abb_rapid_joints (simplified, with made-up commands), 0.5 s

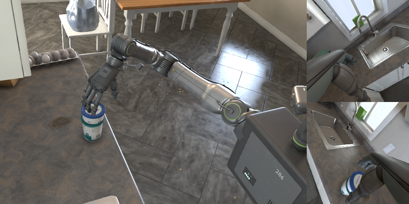R joints 37 82 103 95 -87 -2, 566 -504 208, 2 -1 -100, 87 50 1, 114, tips 18 -10 148, 25 121 149, 5 122 149, -15 122 145, -33 119 124. L joints 23 136 124 119 -55 37, 442 405 329, 0 0 -100, -100 0 0, 114, tips 18 13 147, 25 -124 148, 5 -124 149, -15 -125 145, -33 -123 122. Torso joints 636. Camera 869 430 1073, -37 -66 -65, -91 39 12
T_ROB_R: MoveAbsJ [36.7,81.7,103.2,94.8,-86.9,-1.6], v10, fine, tool0;
T_ROB_R: g_MoveTo 113.5;
T_ROB_R: Set_thumb [18.1,-9.9,147.8];
T_ROB_R: Set_index [25.1,121.1,149.0];
T_ROB_R: Set_middle [4.9,121.8,149.1];
T_ROB_R: Set_ring [-14.8,121.7,145.2];
T_ROB_R: Set_little [-33.1,119.3,124.4];
T_ROB_L: MoveAbsJ [22.8,135.5,123.8,119.1,-54.7,37.0], v10, fine, tool0;
T_ROB_L: g_MoveTo 114.2;
T_ROB_L: Set_thumb [17.9,12.6,147.0];
T_ROB_L: Set_index [25.1,-124.1,148.4];
T_ROB_L: Set_middle [4.8,-124.5,149.1];
T_ROB_L: Set_ring [-14.9,-125.1,144.7];
T_ROB_L: Set_little [-33.4,-122.9,122.4];
Set_torso [635.6];

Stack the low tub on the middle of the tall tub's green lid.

T_ROB_R: MoveAbsJ [23.1,101.8,120.5,107.0,-64.9,8.4], v200, fine, tool0;
T_ROB_R: g_MoveTo 113.6;
T_ROB_R: Set_thumb [18.3,-9.9,148.1];
T_ROB_R: Set_index [25.2,121.3,148.9];
T_ROB_R: Set_middle [5.0,121.9,149.0];
T_ROB_R: Set_ring [-14.8,121.9,145.2];
T_ROB_R: Set_little [-33.2,120.7,123.3];
T_ROB_L: MoveAbsJ [22.5,135.7,123.8,119.2,-54.4,36.9], v10, fine, tool0;
